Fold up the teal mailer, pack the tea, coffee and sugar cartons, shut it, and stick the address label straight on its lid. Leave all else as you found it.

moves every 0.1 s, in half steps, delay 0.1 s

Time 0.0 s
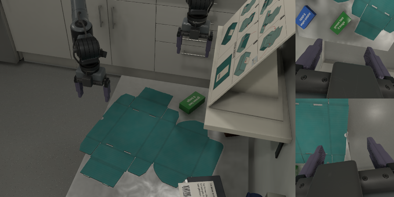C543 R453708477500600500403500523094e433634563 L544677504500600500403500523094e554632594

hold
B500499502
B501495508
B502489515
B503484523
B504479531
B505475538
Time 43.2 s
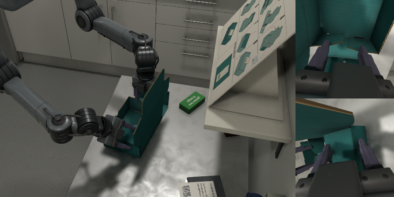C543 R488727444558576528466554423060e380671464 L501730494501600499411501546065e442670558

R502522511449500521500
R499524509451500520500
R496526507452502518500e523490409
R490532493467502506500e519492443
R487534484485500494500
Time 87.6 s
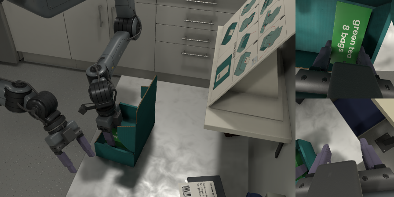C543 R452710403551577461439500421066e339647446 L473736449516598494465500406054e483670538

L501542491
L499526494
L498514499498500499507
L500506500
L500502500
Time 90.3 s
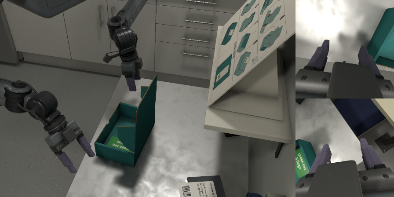C543 R453710403551577461439500421066e339647446 L493722515517599496482499402066e493653601

L553514529501482498500
L559512528501482498500
L579516512501478498500
L600524491501472498500
L619526467500466500500
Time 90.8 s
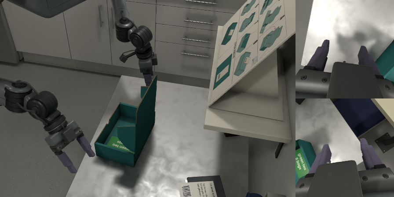C543 R452710403551577461439500421066e339647446 L508726522517599500499500400066e464656599

L626526457500464500500
L622524455500466500500
L621518454500466500500
L620512448500464500500
L619506445501464498500
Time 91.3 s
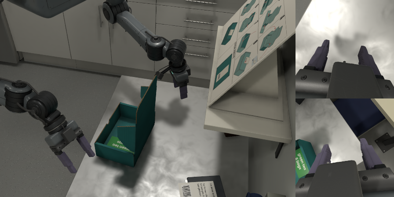C543 R452710403551577460439500421066e339647446 L541733511515599505532500405066e471670569

L617504444501466498500
L617504444500466500500
L617502441498472499500
L617502441499480497500
L584502458500488500500
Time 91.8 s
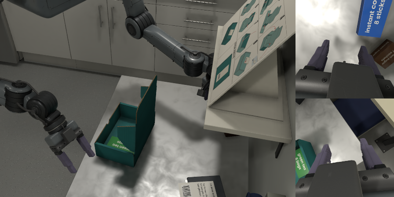C543 R452710403551577460439500421066e339647446 L575734495513599510560501420066e497667539

L536500483
hold
hold
L502504504
L520518521499500497500
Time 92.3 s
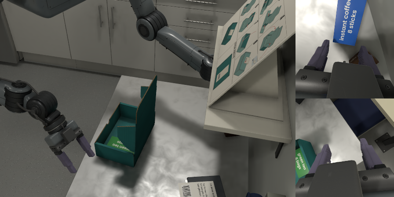C543 R452710403551577461439500421066e339647446 L585735489512599511565501424066e506662529

L533534537
L524540528
L509536508499502497497
L498528499
L497518501
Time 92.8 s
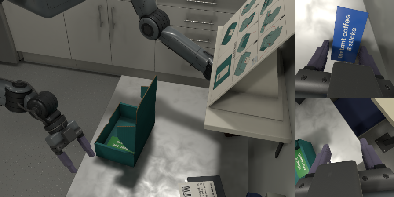C543 R453710403551577460439500421066e339647446 L590744495514598511564499423066e509661527

L502506501
hold
L500500500500500500497
hold
L500500500500500500497
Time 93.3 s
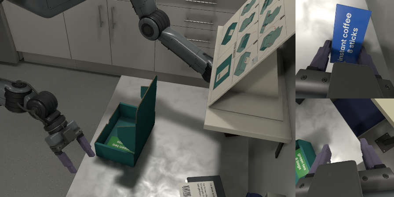C543 R452710403551577461439500421066e339647446 L590745495514598511564499423060e509660527

hold
L500500500500500500497
hold
L500500500500500500497
hold
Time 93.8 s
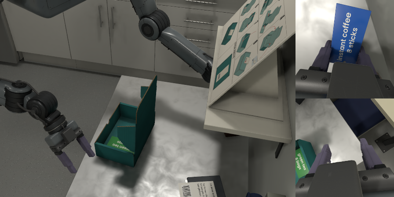C543 R452710403551577461439500421066e339647446 L590745495514598511564499423055e509660527

hold
hold
L500486500
L496470502
L473450511502504501500
L442438521502510501500
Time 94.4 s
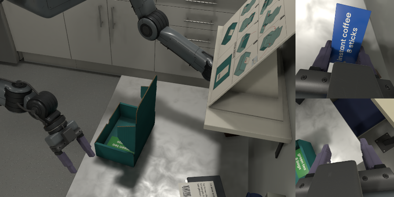C543 R453710403551577461439500421066e339647446 L589740495514598511564499423054e508661528

L408460529500520500500
L386488536500528500500
L377502540502532501500
L378502541502532501500
L381500540500532500500
